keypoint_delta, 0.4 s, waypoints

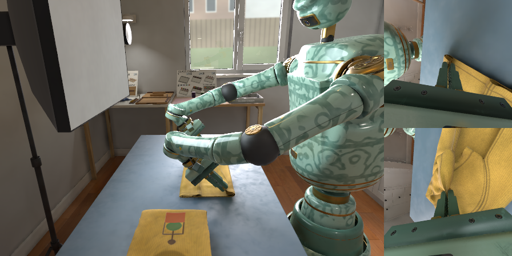R 52 418 1043, 63 78 -1, -69 55 -48, 4. L 92 428 716, 71 71 -2, -71 71 1, 4. Base. Camera 461, -1 30 95, 100 2 0

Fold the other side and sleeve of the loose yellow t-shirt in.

R494503496496504498502499503 L498500501496504499503498499 B500500500
